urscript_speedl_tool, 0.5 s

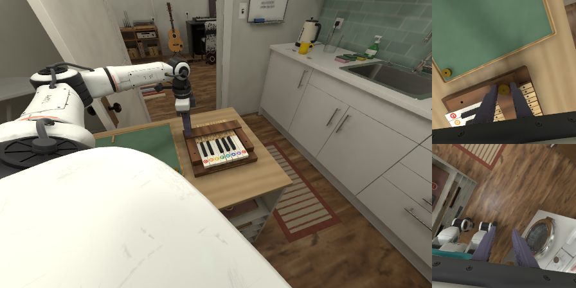R 372 274 -138, 0 100 1, 66 0 -75, 40. L -122 446 546, 0 100 0, -8 0 100, 32. Base. Head 48 44. Camera 1349, 0 70 72, 100 0 0

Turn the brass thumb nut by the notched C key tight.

speedl(in_tool([0.000, 0.000, 0.000, 0.00, 0.00, 0.00]), a=5) # right
rq_move(176) # right
speedl(in_tool([0.000, 0.000, 0.000, 0.00, 0.00, -0.24]), a=5) # left
rq_move(191) # left
set_base([0.000, 0.000, 0.000])
set_head([0.00, 0.00])
